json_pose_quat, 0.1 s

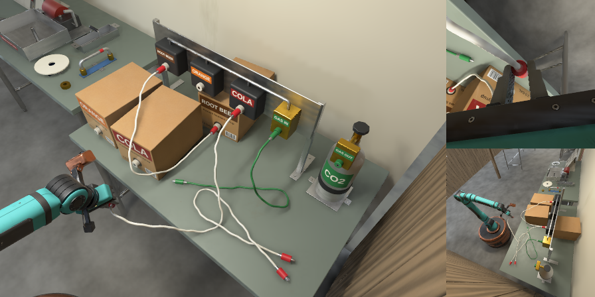R 543 108 876, 42 13 -90, -85 40 -34, 21. Base. Camera 434 -511 1800, 45 44 -78, 71 -70 1
{"arm": {"position": [0.543, 0.108, 0.876], "rotation": [0.216, -0.543, 0.809, -0.063], "gripper": 0.021}, "base": [0.000, 0.000, 0.000]}

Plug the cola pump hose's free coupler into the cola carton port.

{"arm": {"position": [0.563, 0.134, 0.860], "rotation": [0.273, -0.457, 0.845, -0.055], "gripper": 0.000}}
